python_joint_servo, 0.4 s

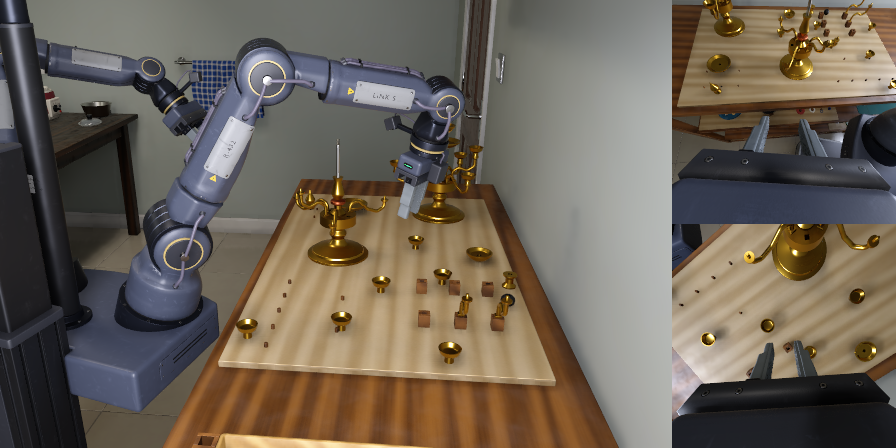R joints 45 13 -14 71 3 89 -133, 295 -573 184, 8 23 -97, 96 -28 1, 28. L joints -3 22 33 98 7 47 124, 417 -67 229, 7 -68 -73, -99 -10 0, 42. Torso joints 503. Base. Camera -794 -830 581, 87 33 -36, 35 -94 0
right.servo_j([0.785, 0.223, -0.242, 1.232, 0.058, 1.556, -2.314])
right.gripper.move(0.028)
left.servo_j([-0.057, 0.382, 0.575, 1.715, 0.118, 0.820, 2.161])
left.gripper.move(0.042)
torso.move(0.503)
base.move(0.000, 0.000, 0.000)

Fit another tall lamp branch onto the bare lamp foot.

right.servo_j([0.916, 0.250, -0.323, 1.174, 0.163, 1.548, -2.229])
